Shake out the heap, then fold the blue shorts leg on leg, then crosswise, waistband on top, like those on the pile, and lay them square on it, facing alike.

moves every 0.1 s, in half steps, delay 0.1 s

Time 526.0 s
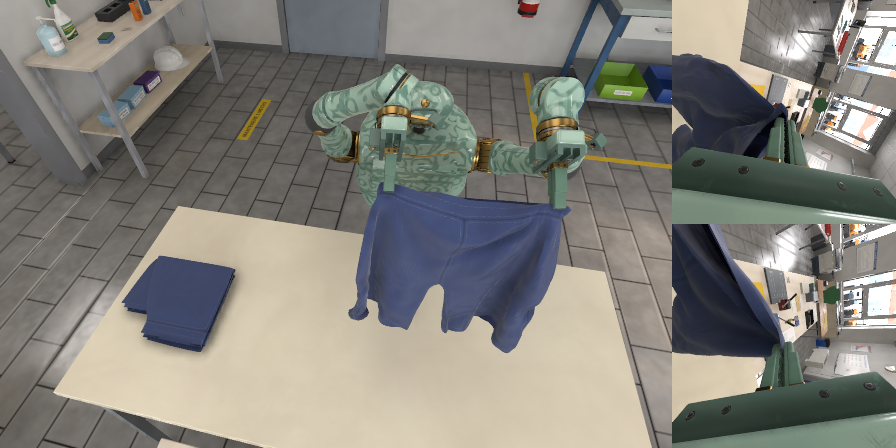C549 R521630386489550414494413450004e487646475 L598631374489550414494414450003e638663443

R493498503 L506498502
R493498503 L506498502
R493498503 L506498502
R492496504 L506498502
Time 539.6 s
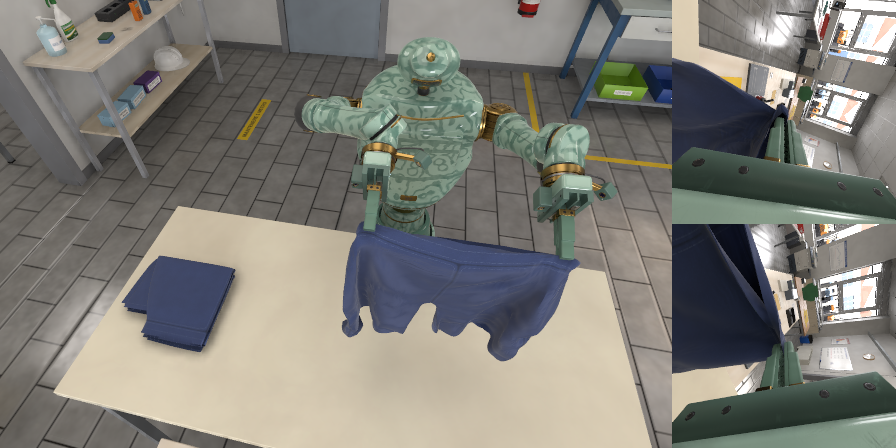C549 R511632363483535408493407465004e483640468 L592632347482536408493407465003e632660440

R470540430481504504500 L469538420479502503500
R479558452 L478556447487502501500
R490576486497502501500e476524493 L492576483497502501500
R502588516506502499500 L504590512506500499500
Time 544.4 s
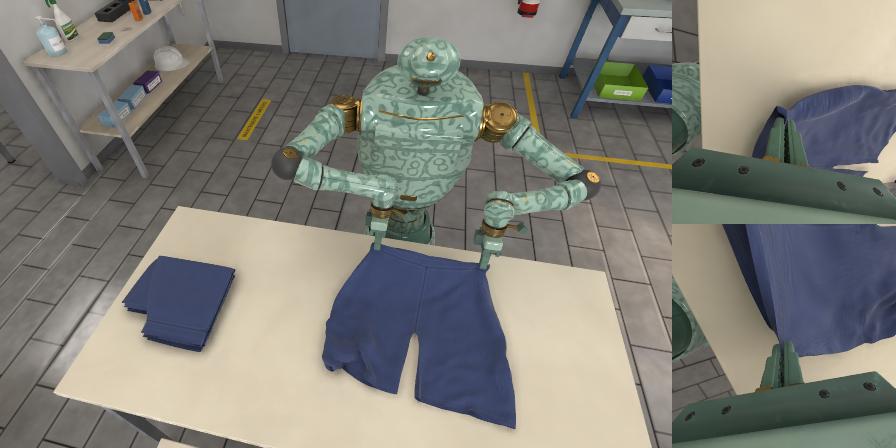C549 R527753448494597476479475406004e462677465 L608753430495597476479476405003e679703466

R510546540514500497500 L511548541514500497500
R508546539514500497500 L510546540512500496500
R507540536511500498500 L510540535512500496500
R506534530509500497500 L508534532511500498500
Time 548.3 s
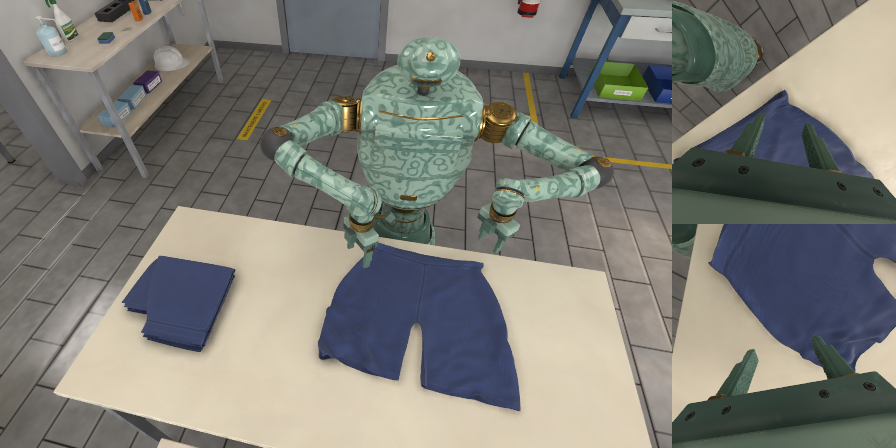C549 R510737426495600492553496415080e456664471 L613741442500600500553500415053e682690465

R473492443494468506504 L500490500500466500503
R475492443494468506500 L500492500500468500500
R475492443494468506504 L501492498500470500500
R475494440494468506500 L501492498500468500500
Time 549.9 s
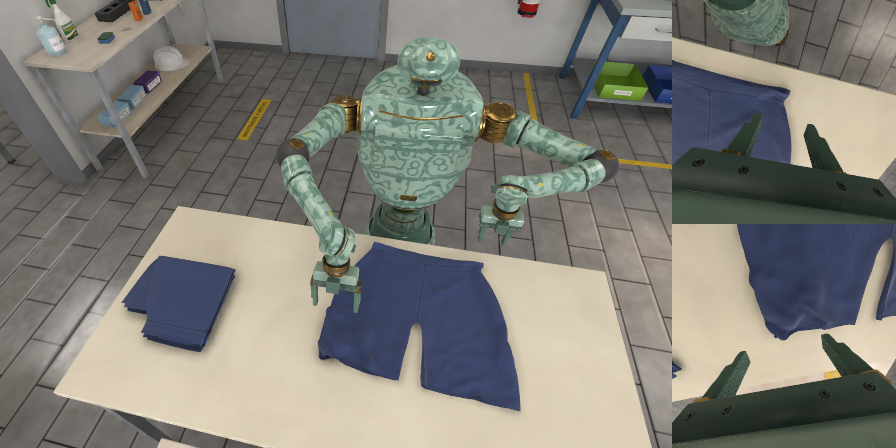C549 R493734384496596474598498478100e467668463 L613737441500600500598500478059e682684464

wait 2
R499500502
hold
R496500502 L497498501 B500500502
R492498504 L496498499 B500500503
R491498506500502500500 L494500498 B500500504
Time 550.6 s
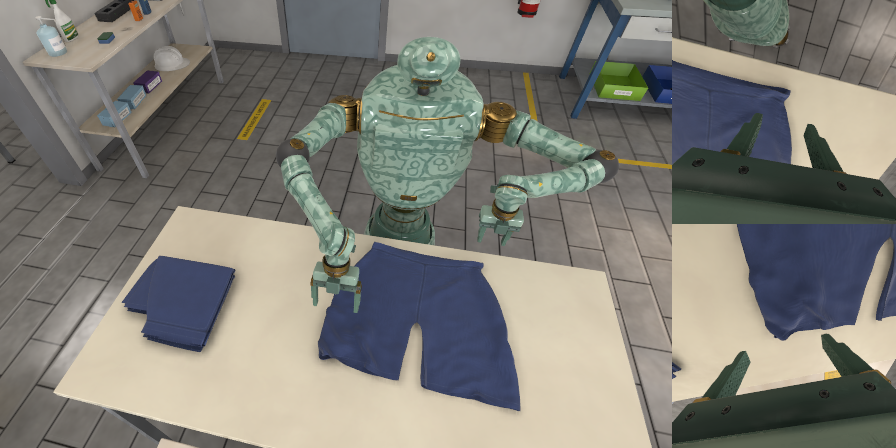C549 R493734384496597474598498478100e467668463 L613737442500600500598500478059e682684464

R488498507 L492500497500502500500 B500500505
R486498507500502500500 L491500496500504500500 B500500506
R483498508500504500500 L489498495 B500500507
R482500509500504500500 L488498497499504502500 B500500509
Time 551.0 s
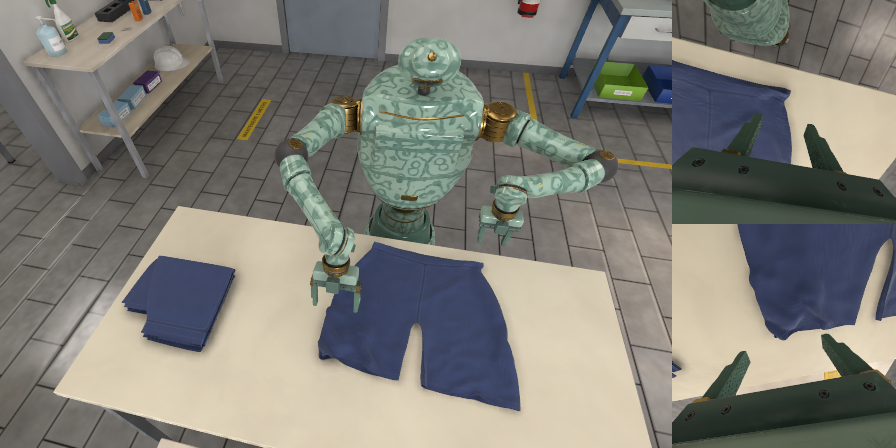C549 R493734384496597474598498478100e466668463 L613737441500600500597500478059e681685464

R481500511500504500500 L486500496499504502500 B500500510
R477498513500504500500 L484500494500504500500 B500500511
R472498513500504500500 L483498493500504500500 B500500512
R471500514500504500500 L481498492498506499500 B500500513
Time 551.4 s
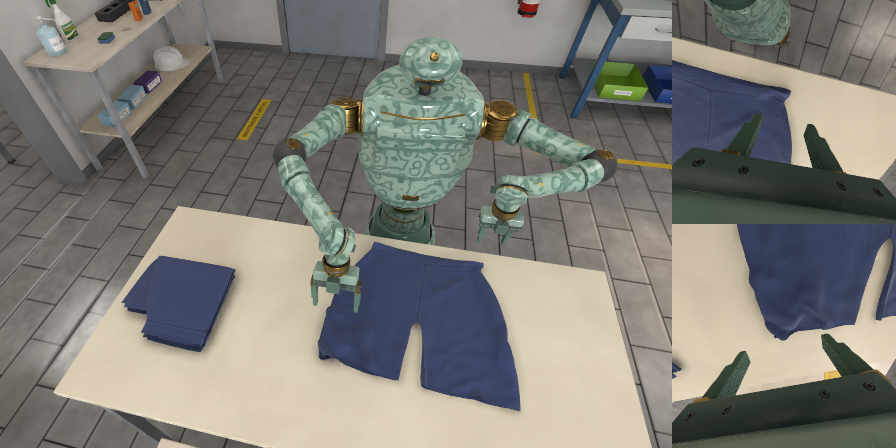C549 R493734384496597474598498478100e465667462 L613737441500600500598500478059e681685465

R471498514500506500500 L481500492498506499500 B500500513
R468498515500506500500 L481500492500506500500 B500500515
R466498518500506500500 L479498491500506500500 B500500516
R463500519500506500500 L475498491500506500500 B500500517
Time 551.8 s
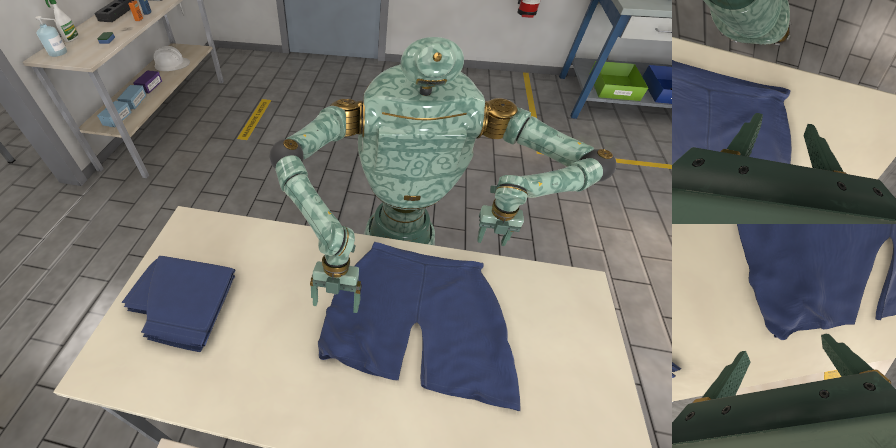C549 R493734384496596474598498479100e463667461 L613737441500600500598500478059e681685466

R461498520500508500500 L473500490500506500500 B500500517
R461498520500508500500 L473500490500508500500 B500500518
R460498521500508500500 L473498490500508500500 B500500519
R457500522500508500500 L473498490499508502500 B500500520
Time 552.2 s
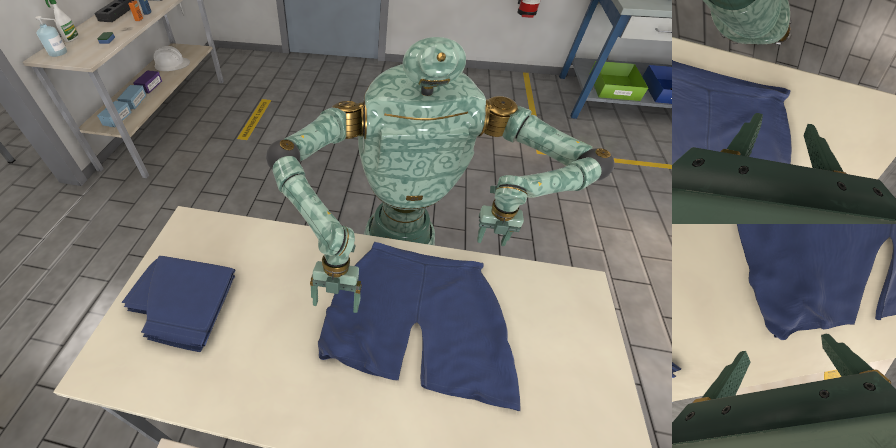C549 R493734384497596474598498478100e461666460 L613738441500600500597500478059e680685467

R454500522502508501500 L472500488499508502500e474510481 B500500521
R454498522502508501500 L470500487500508500500 B500500521
R453498524500508500500 L468500486500508500500 B500500522
R452500526500510500500 L467498488500510500500 B500500522
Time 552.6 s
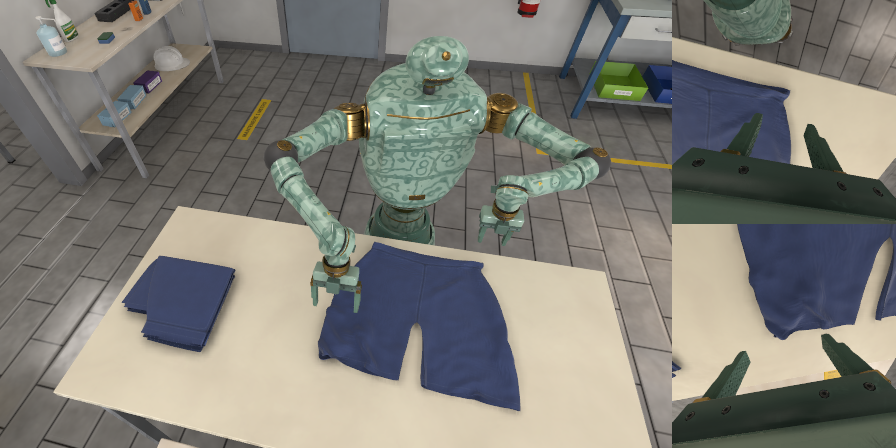C549 R493734384496597474598498479100e459666459 L613738441500600500598500478059e680686470

R450498525500510500500 L467498488500510500500 B500500523
R449498526500510500500 L468498486500508500500 B500500524
R448500528500510500500 L467500485497508501500 B500500524
R446500527500510500500 L466500487497510501500 B500500524
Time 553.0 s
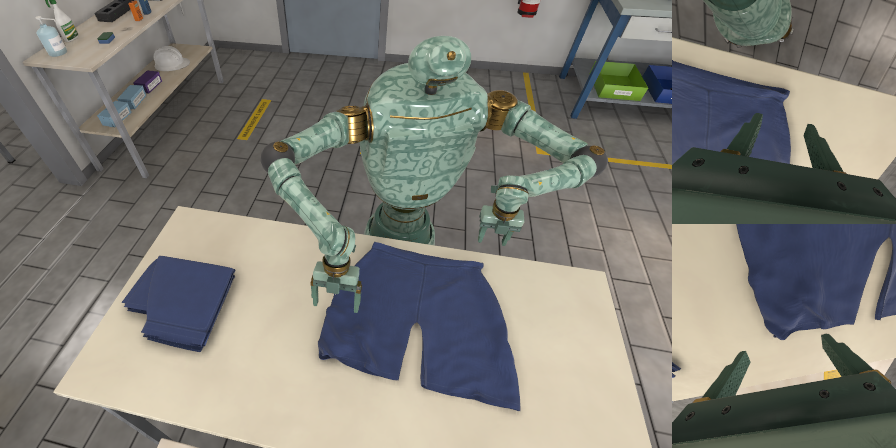C549 R494734384496596474598498478100e457666458 L614737441500600500598500479059e679686472

R446500527500510500500 L464498486500510500500 B500500525
R446498527500510500500 L464498486500510500500 B500500525
R446498527502510501500 L464500486500510500500 B500500525
R445498526502510501500 L464500486500510500500 B500500526
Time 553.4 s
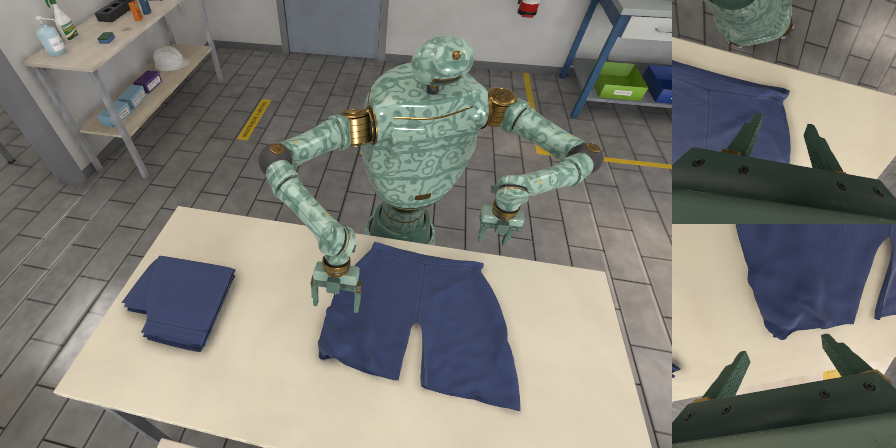C549 R494734384497596474598498478100e456667457 L613737441500600500598500478059e677687475

R445498528500510500500 L464498486500510500500e468512479 B500500526
R445500528500510500500 L464498486500510500500e468510479 B500500526
R445500528500510500500 L464500486500510500500 B500500525
R443500527500510500500 L464500486499510502500 B500500526
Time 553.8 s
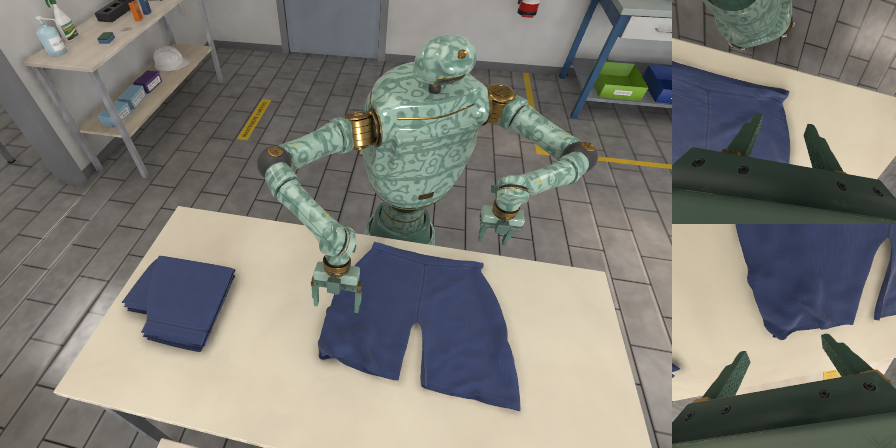C549 R494734384497596474598498479100e455669456 L614737442500600500598500479059e675688479

R445498526500510500500 L464498486499510502500 B500500525
R446498527501510503500 L464498486498510499500 B500500525
R446498527501510503500 L465500484498510499500 B500500525
R445498526500510500500 L465500484500510500500 B500500525
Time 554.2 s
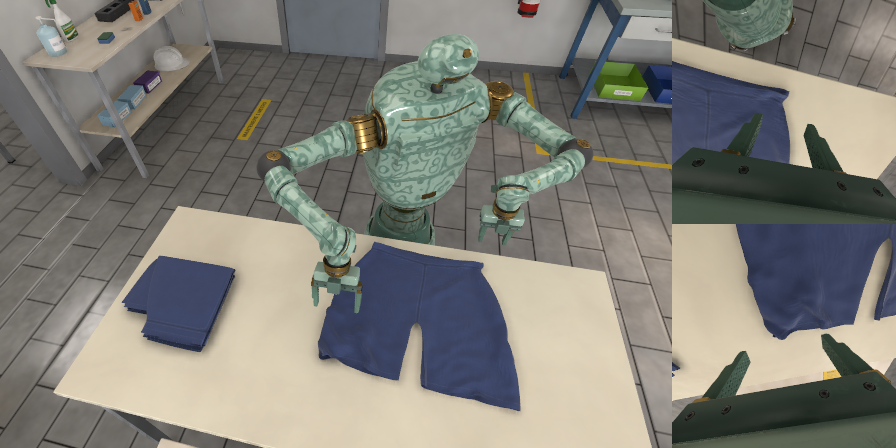C549 R494734384496596474598498479100e454672456 L614737442500600500598500478059e673688482

R446500527500510500500 L466498487500510500500 B500500525
R446500527500510500500 L466498487500510500500 B500500525
R449500526500510500500 L467500485499510502500 B500500524
R450498525500510500500 L468500486499510502500 B500500523
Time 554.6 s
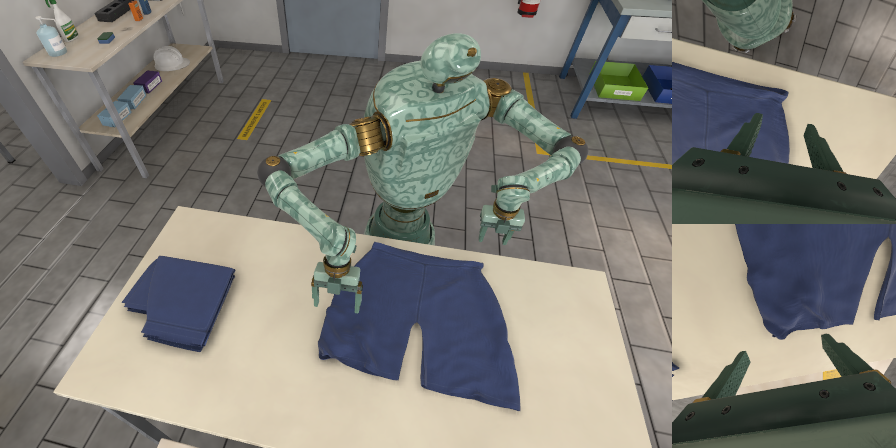C549 R494734384497596474598498479100e454677456 L614737442500600500598500479059e671688485

R451498523500510500500 L467498488498508499500 B500500523
R453498524502508501500 L470498487498508499500 B500500522
R453500524502508501500 L470498487500508500500e471510483 B500500522
R454500522500508500500 L470500487500508500500e472510484 B500500521
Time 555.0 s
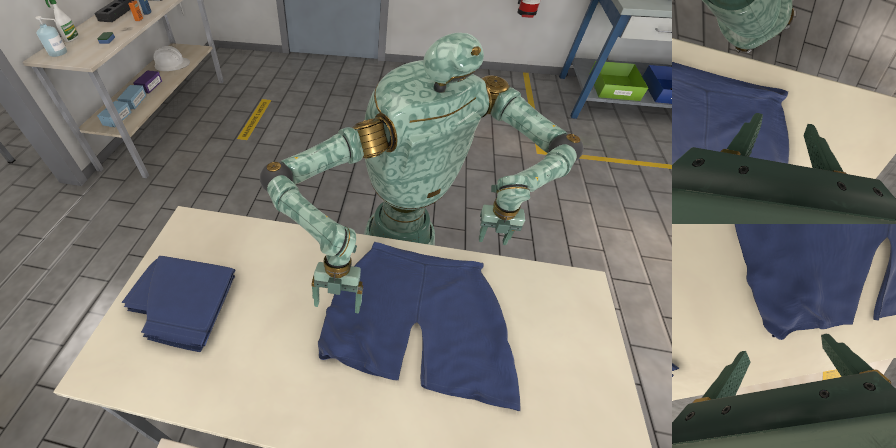C549 R495734383497597474598498479100e454682456 L614737442500600500598500479059e669688489

R455500521500508500500e485532533 L470500487500508500500 B500500521
R458498520500508500500e486530532 L472498488500508500500 B500500520
R460498521500508500500e488524528 L473498490500508500500 B500500519
R461500520499508502500e490518527 L475500491499508502500 B500500518
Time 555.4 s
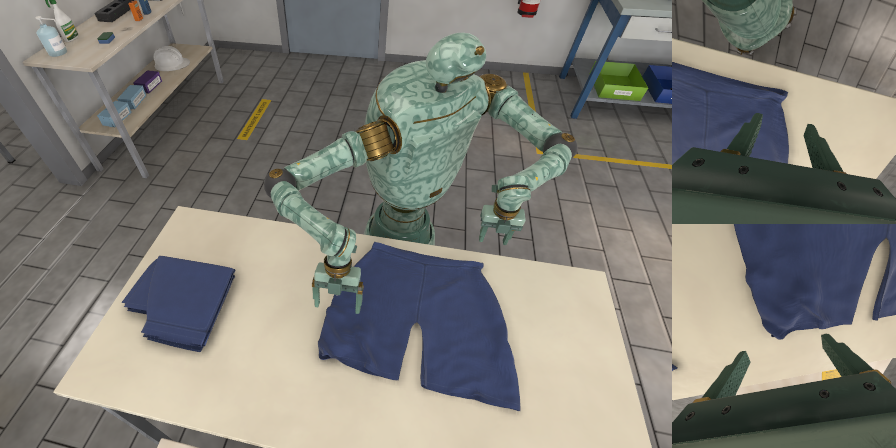C549 R495734383497597474598497479100e456689457 L614737442500600500598500479059e666689491

R462500518501508503500e490518527 L477500492499506502500 B500500517
R465498517500506500500 L477500492500506500500 B500500516
R467500517500506500500 L479500491498506499500 B500500515
R468500515500506500500 L479498491498506499500 B500500515
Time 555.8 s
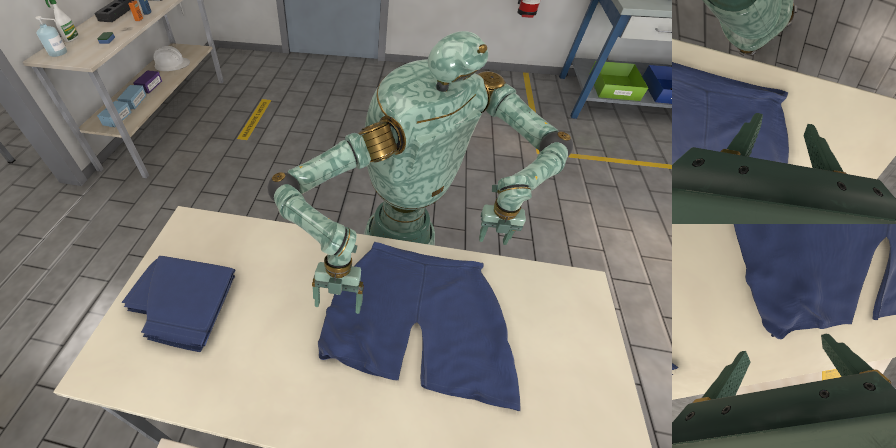C549 R495734383497596474598498480100e458693457 L614738442500600500598500479059e664690494

R471498514500506500500 L482498491500504500500 B500500514
R474498514 L483498493500504500500 B500500512
R475500512502504501500 L484500494500504500500 B500500511
R478500512500504500500 L484500494500506500500 B500500510
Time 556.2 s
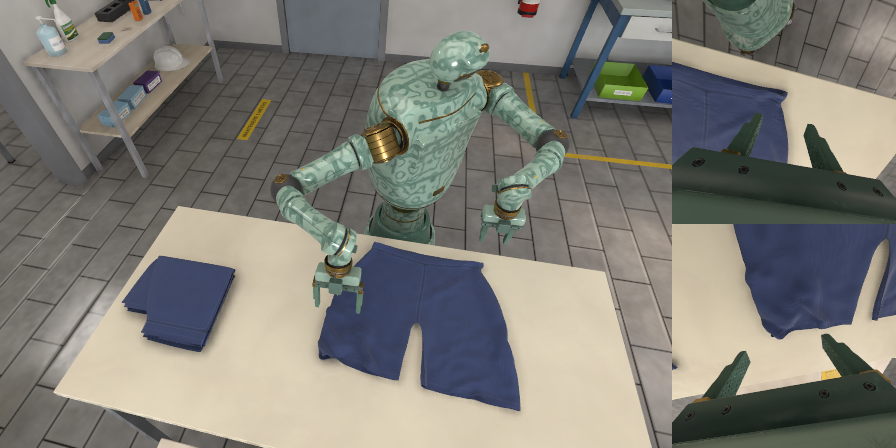C549 R495734383497596474598498480100e459695458 L614737442500600500598500479059e662690496

R481500511500504500500 L487500494 B500500509
R483498508500504500500 L491498496500502500500 B500500508
R486498507e498512511 L491498496500502500500 B500500507
R488500507500502500500e498512511 L492498497 B500500506
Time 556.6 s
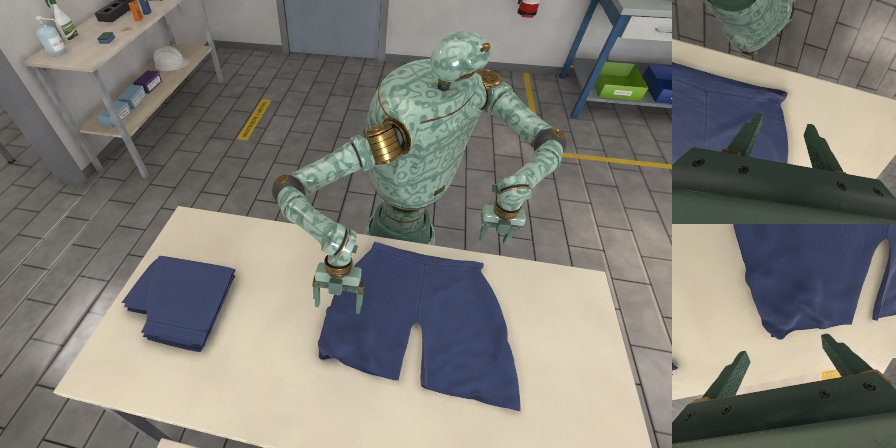C549 R495734383497596474598498479100e460696458 L614737442500600500598500479059e661690497

R489500505 L494500498498502499500 B500500505
R492500504 L496500499 B500500504
R495498504500502500500 L496500499500502500500
B500500501
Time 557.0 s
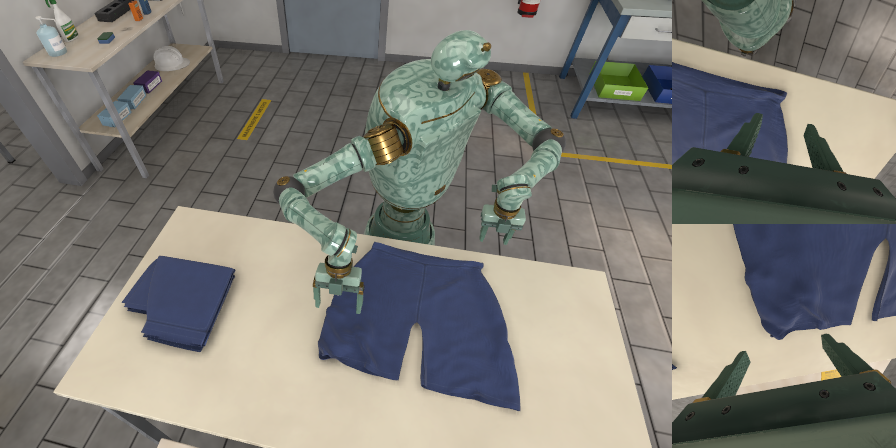C549 R496734383497596474598498480100e461697458 L615738442500600500598500480059e660690498

hold
hold
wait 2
R499498502e500506500 L500498500e502500497
Re501510498 L500496500e505502496
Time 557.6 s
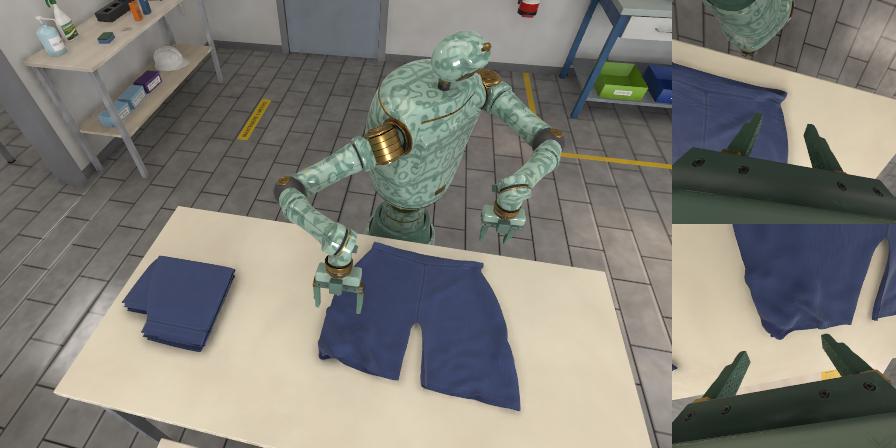C549 R495734383497596474598498479100e461697458 L614737442500600500598500479059e660690498

Re502516497 Le507506493
R500496500e501514496 Le508506491
Re501510496 L499498502e509508489
Re499506497 Le509508489
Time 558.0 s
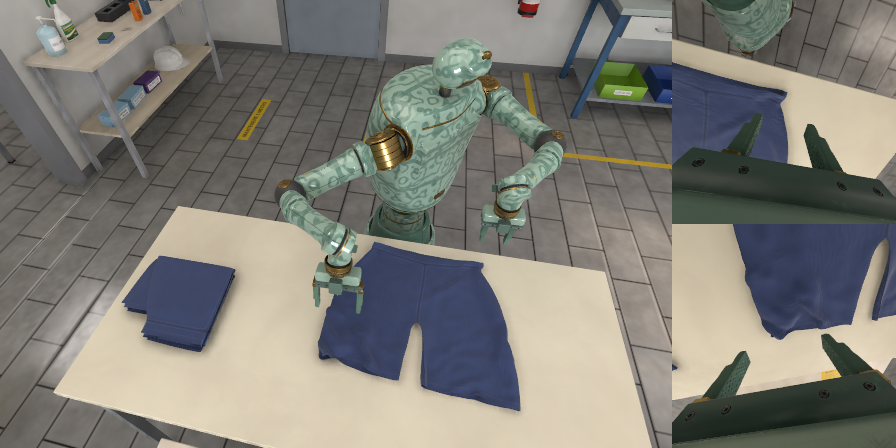C549 R495734383497596474598498479100e462700457 L615737442500600500598500479059e661691496

Re499504497 Le511510488
Re500504500 Le511510488
R502500501e502504501 Le511510488
Re502502501 Le508510488
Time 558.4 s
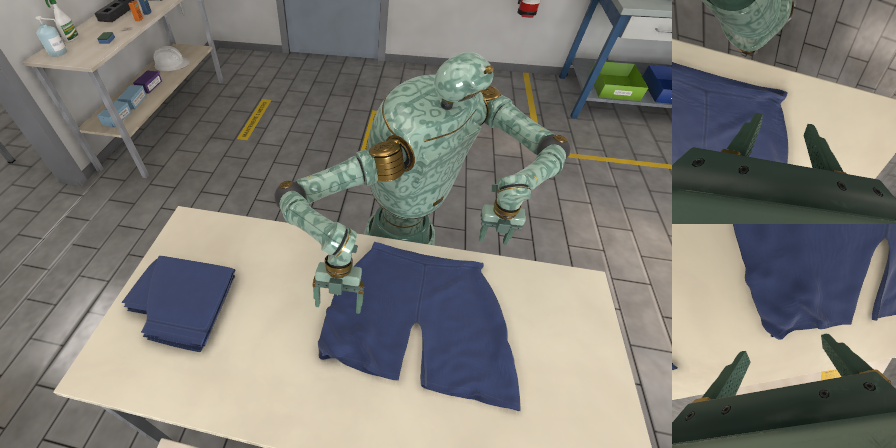C549 R495734383497596474598498479100e462701457 L614737442500600500598500479059e664693494

Re503502502 Le508510488
R499500502e503500502 L497498501e507508490
Re503500502 L498500499e506508492
R500500500e503498502 Le504506493
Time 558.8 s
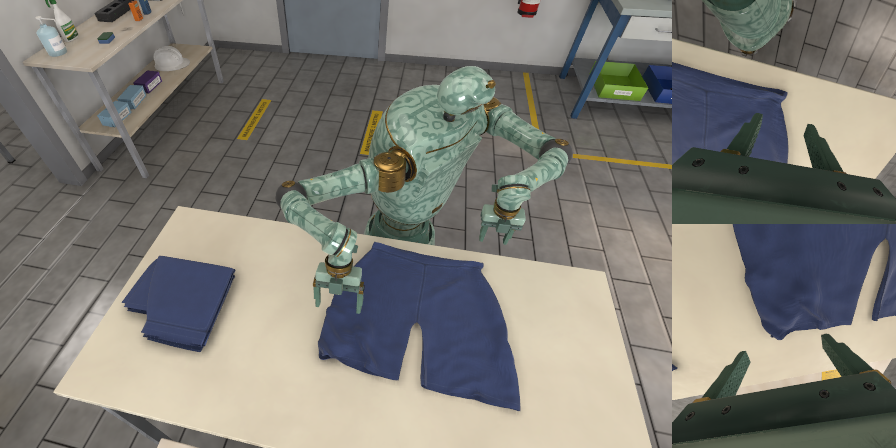C549 R495734383497596474598498479100e462702457 L614737442500600500598500479059e665695492

hold
L499502502
L499500502
hold
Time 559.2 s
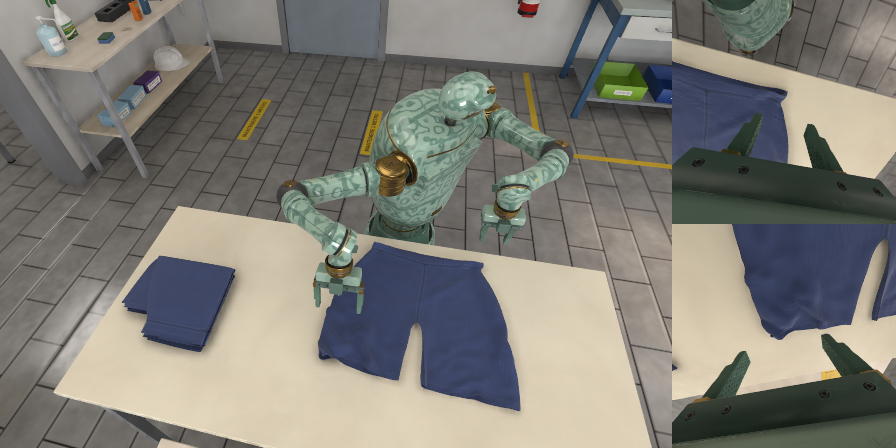C549 R495734383497596474598498479100e463701458 L614737442500600500598500479059e666696491

hold
R499512494503504499492
R494524487504510498474e504488493
R491538477506518499500e508494481
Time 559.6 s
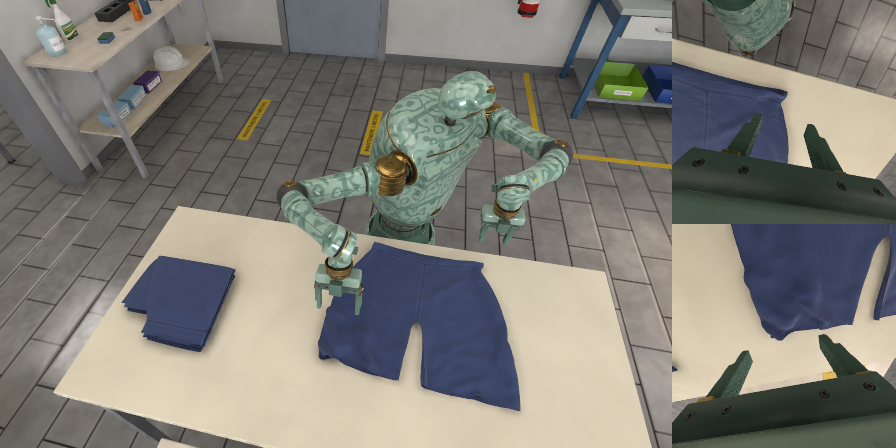C549 R495736382497597475597498477079e463701457 L614737442500600500598500479059e666696491

R488548471507524500482
R487554470507526497500
R484558473507526497482
R485558476508528498500
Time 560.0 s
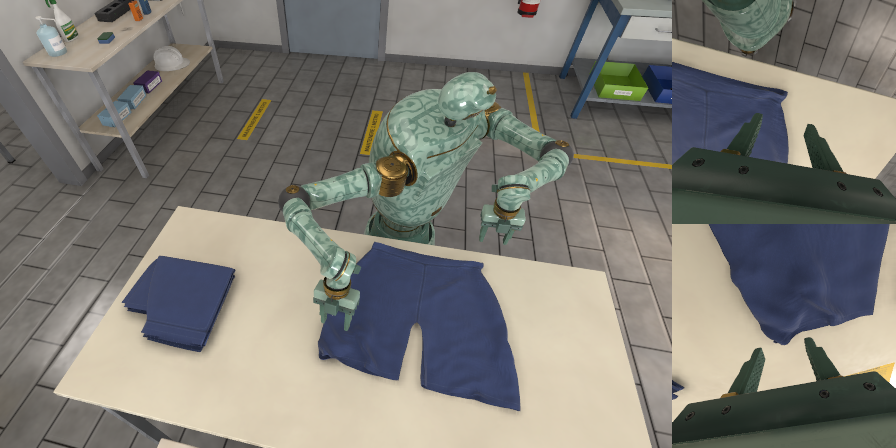C549 R493746376494598481592498461042e465701452 L614737442500600500598500479059e666696491

R487558477508526498484
R486558478507524497500
R485558483507522497500
R487560487512514493500e515518469
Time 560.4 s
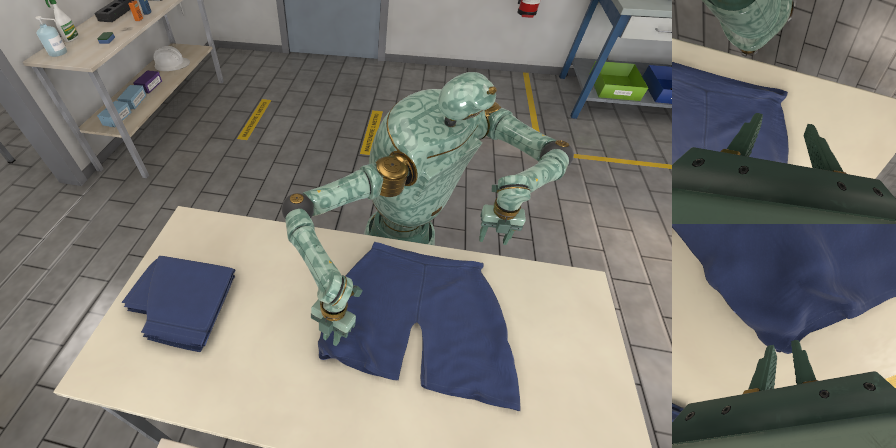C549 R489759371493599488583500444022e468703446 L614737442500600500598500479059e666696491

R489558491517506489500
R493546493514500490500
R492532497510500492497
R496516499
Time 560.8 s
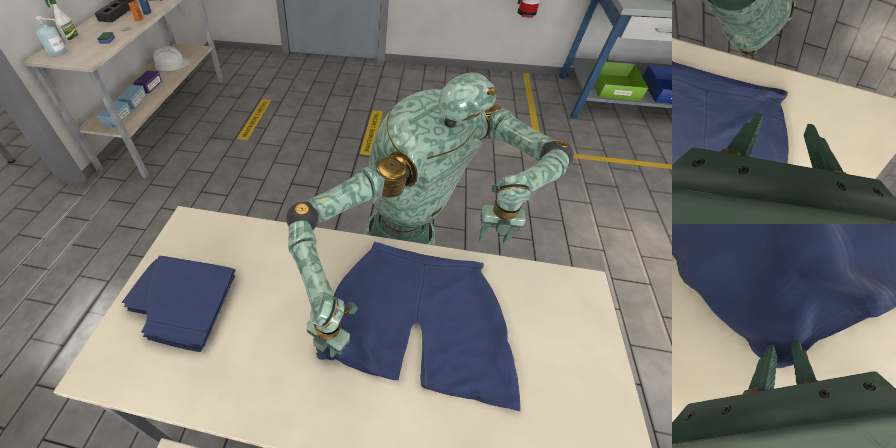C549 R487771369499600499580501441022e471705440 L614737442500600500598500479059e666696491

R497504501501500498500
hold
hold
hold
hold
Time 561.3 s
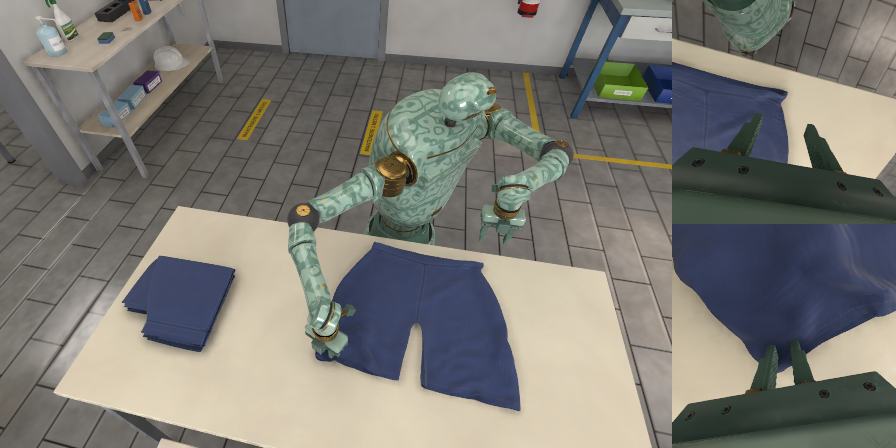C549 R487772369500600500580500440019e472706439 L614737442500600500598500479059e666696491

R502500501
hold
R500502500
hold
R499502502
hold
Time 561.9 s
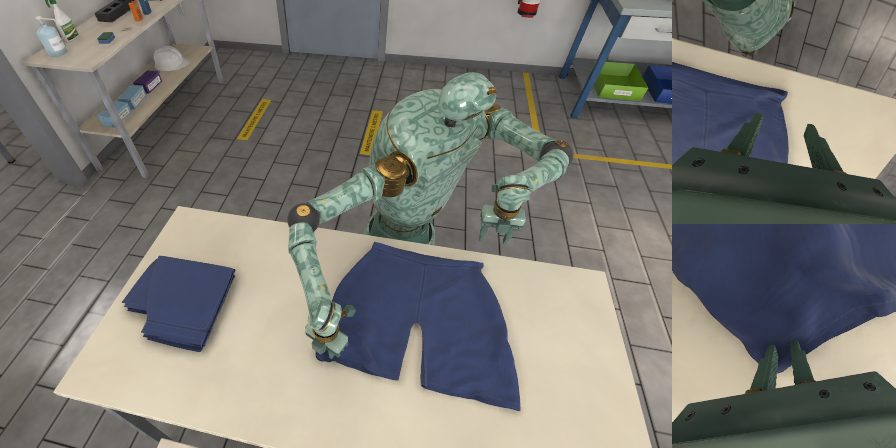C549 R487772369500600500580500440019e472706438 L614737442500600500598500479059e666696491

R497502501
R494502498
R491502496
R488500497
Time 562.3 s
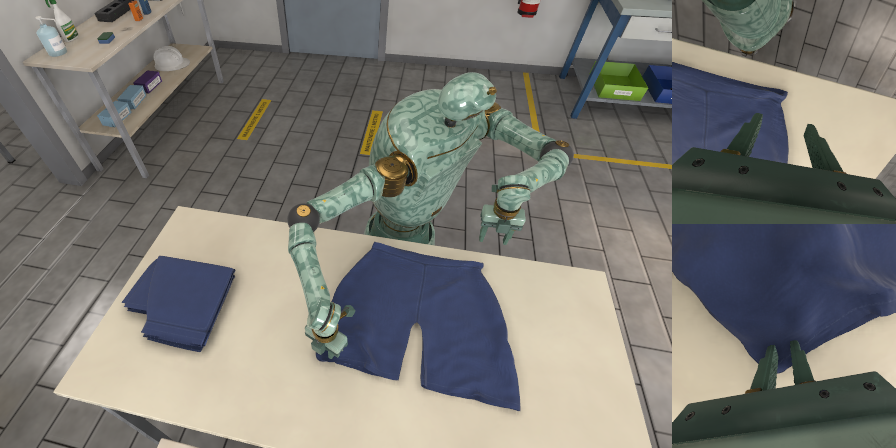C549 R486773369500600500580500440019e472706438 L614737442500600500598500479059e666696491

R488500497
R488502497
R489502495
R488500497
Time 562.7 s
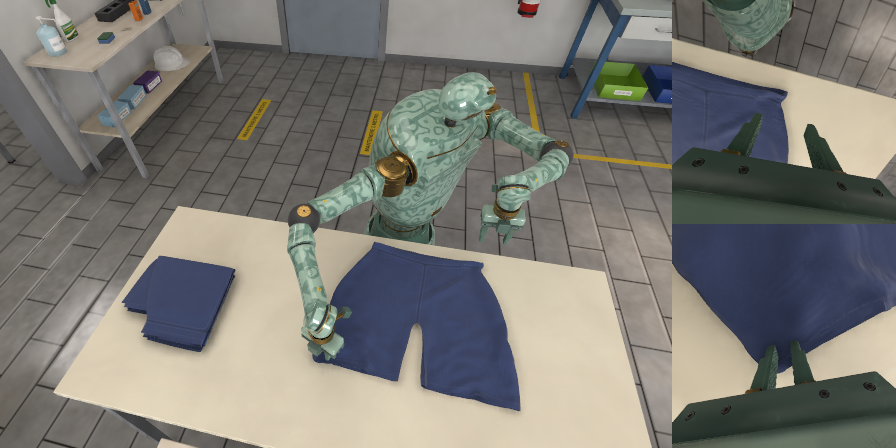C549 R484773368500600500580500440019e472706438 L614737442500600500598500479059e666696491

R488500497
R488502497
R491502496
hold
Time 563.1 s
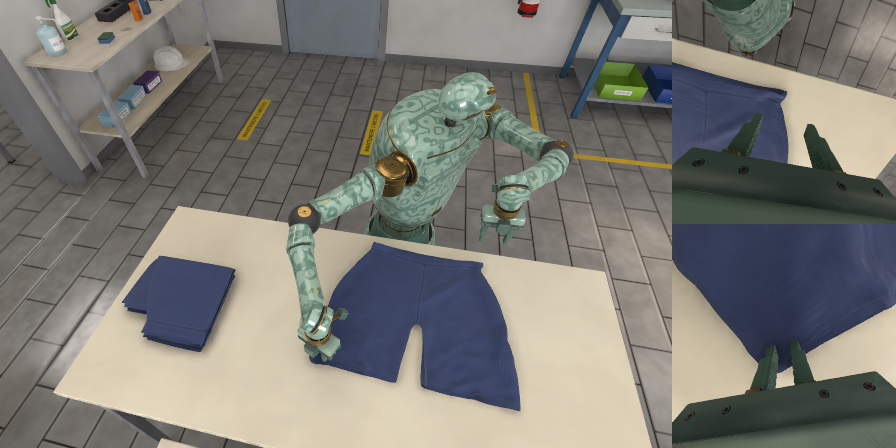C549 R482773367500600500580500440019e473706437 L614737442500600500598500479059e666696491

hold
hold
R499488502500500500503
R497474501500498500508
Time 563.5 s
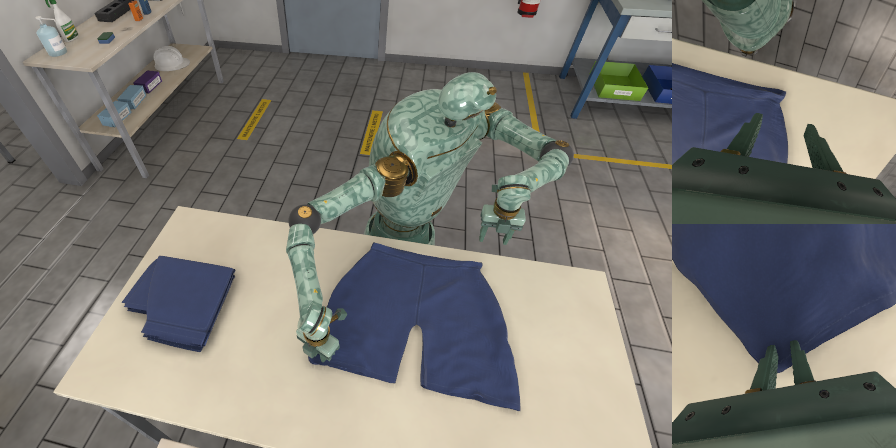C549 R481773367500600500580500440019e473706437 L614737442500600500598500479059e666696491

R498458499499498502500
R502446501498498503512
R508444503494494506500
R514448504488490507513
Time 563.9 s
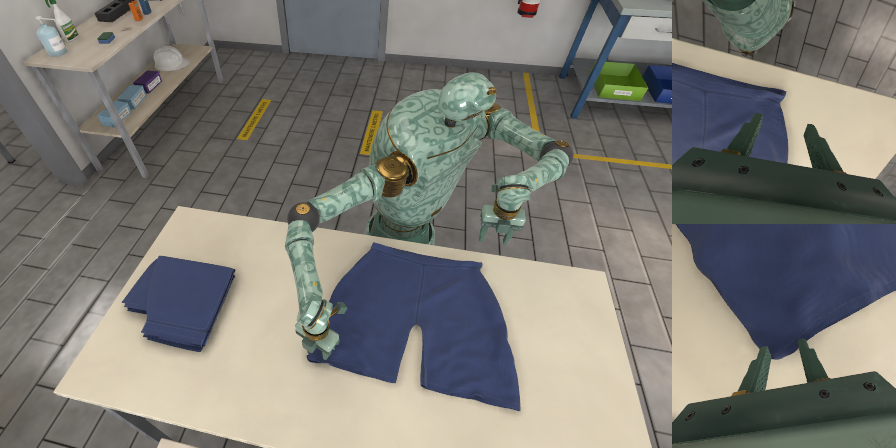C549 R481765366499600499581500442039e472704438 L614737442500600500598500479059e666696491

R526452508487486508500
R538454511487486508512
R552460515487488508500
R557464519486488507506e492500516
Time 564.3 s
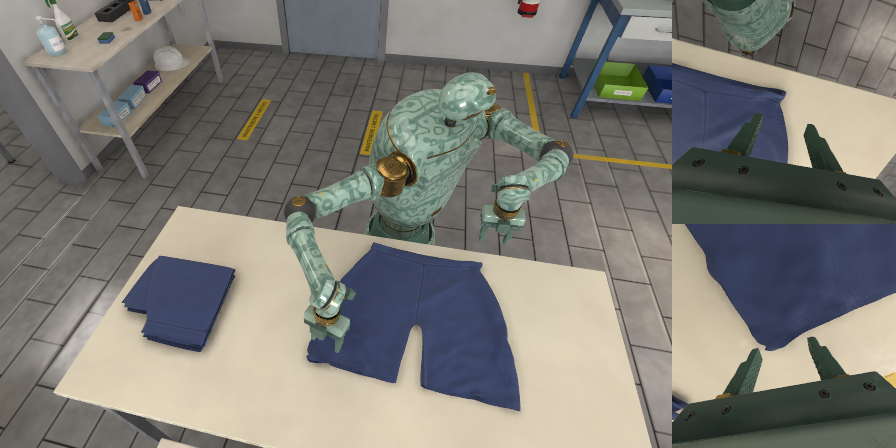C549 R488754368493599489587500450064e470703442 L614737442500600500598500479059e666696491

R549474516489490505500e496508507
R537482513493492503500e499504502
R520492506
R507498504
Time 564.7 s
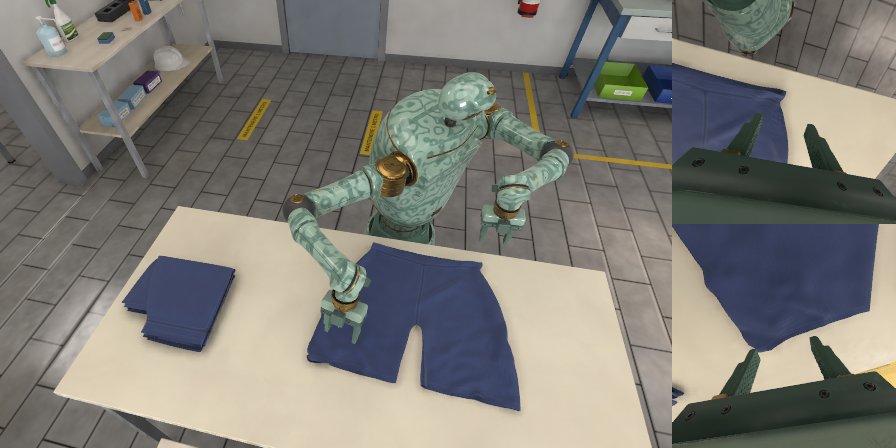C549 R497749371491598481590500456070e468703445 L614737442500600500598500479059e666696491

hold
hold
R511496498499500502500 L499500502
R529494493499498502497 L500502500
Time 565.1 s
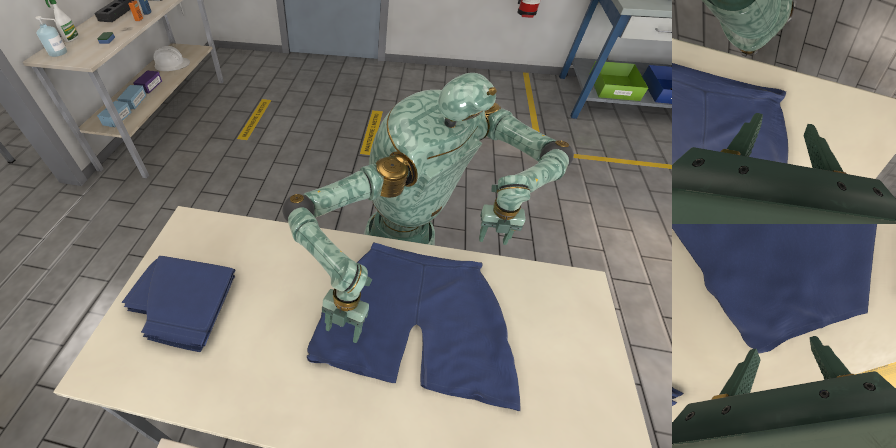C549 R498749371491598481590500456070e468703445 L614737442500600500598500479059e666696490

R548492489497496501500 L500506500
R560490485494496501500 L499508502
R573488481493496503500 L496508502499502502500
R584488479493494503500 L497508501
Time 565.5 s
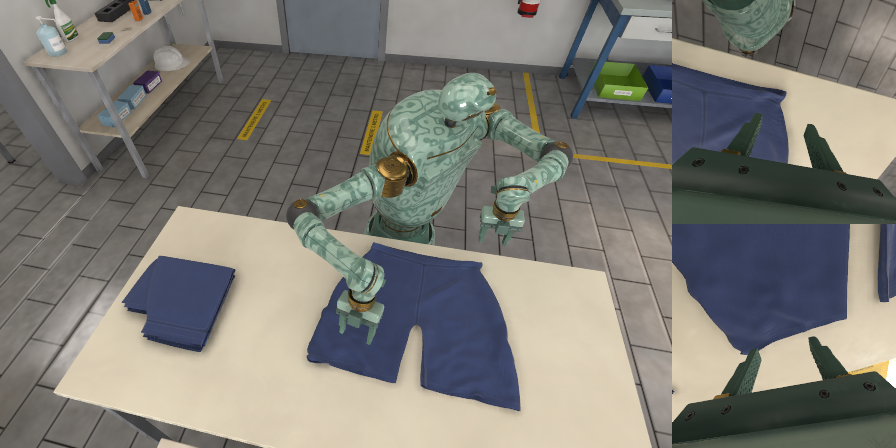C549 R509747368490597478591500458067e472703439 L614739442500600500598500479059e666697490

R588490476493494503500 L498510499500502500500
R588492476493494503496 L497512501500502500497
R586494475492494502500 L494512501500502500500
R586494475492494502500 L496512499
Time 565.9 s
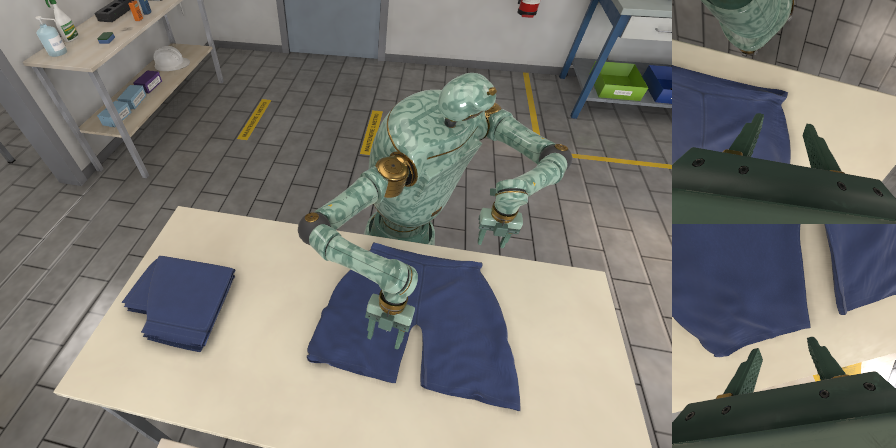C549 R527745363489596473593500462063e480704428 L614741442500600500597500477056e666699490

R586494475492494502500 L497512501500502500500
R586496475493494503497e560502453 L497514501
R586498475493494503500 L497514501500502500500
R586496475492494502500 L494514501
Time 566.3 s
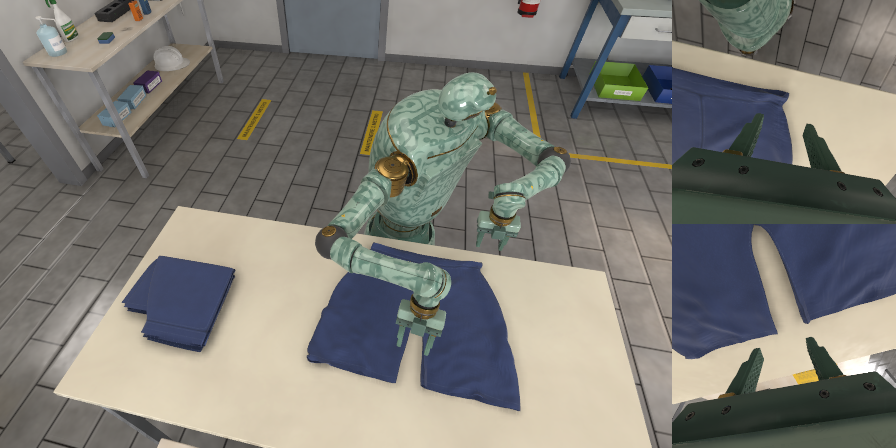C549 R546745358488594468594500466060e492706418 L613744442500600500597500476056e665701490

R586500475493494503500 L494514501
R584502474494496501497e571492465 L497514501500500500497
R584504474494496501500e569482472 L497516501
R584506474494496501500e571482475 L496518502
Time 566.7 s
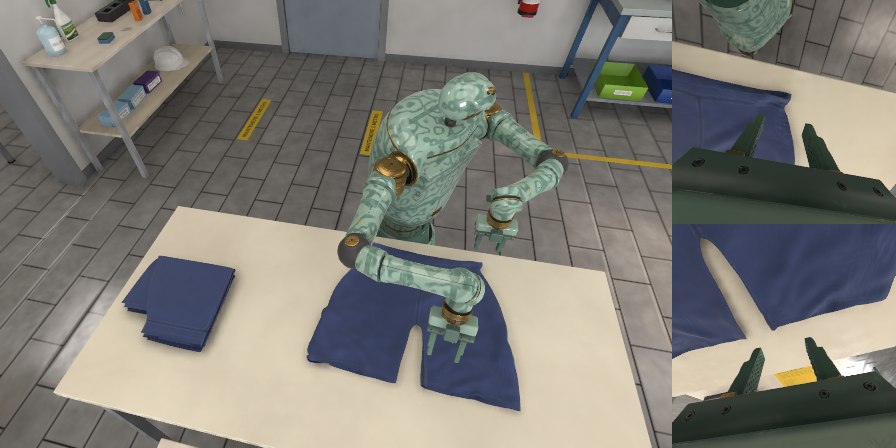C549 R564745352487592464595501469057e508706409 L612748441500600500597500476053e665703489

R584512474496496499500e578486477 L494518501
R583518473496496499496e577492482 L494518501
R582520470496496499500e581494486 L496518499
R584524472496496499500e585498491 L496518499500500500497
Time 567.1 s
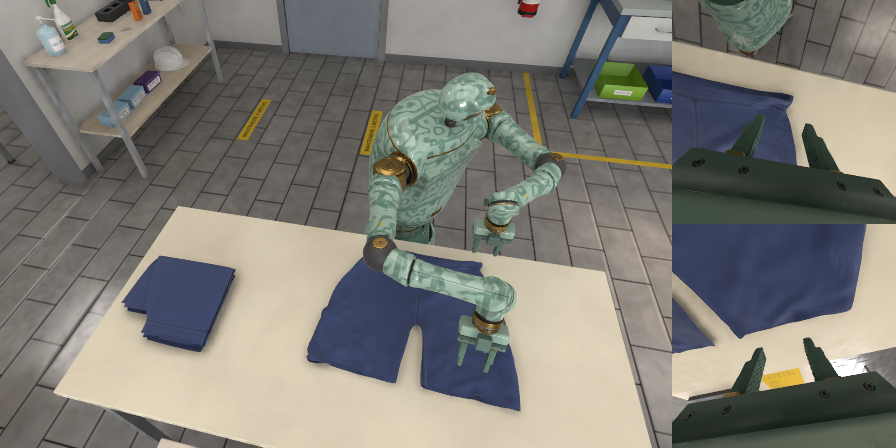C549 R582748347488591461596501471053e524703405 L611752441500600500597500476053e664706489

R583526473496496499500 L494518501
R581528472494496501500 L494522501
R573528474 L496520499
R563526477496496499497e580510510 L496516499
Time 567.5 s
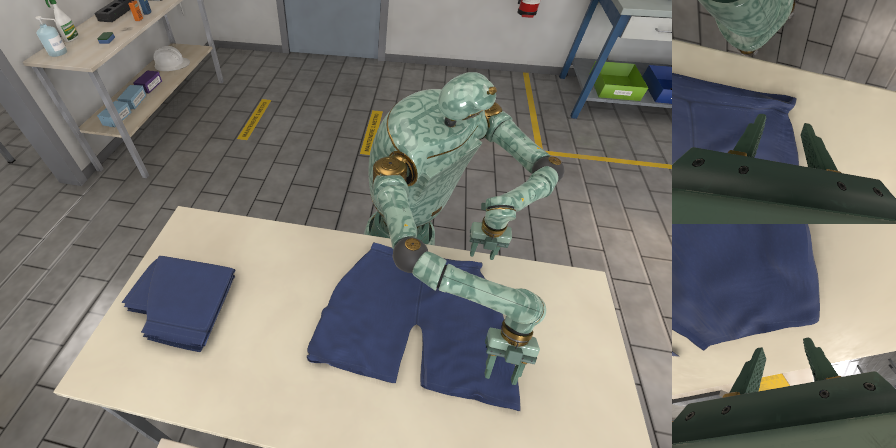C549 R599754340488590458596501474053e544704404 L610756441500600500597500476050e664709489

R547520483e560506511 L496512502
R532512488 L496508502
R516508494
hold
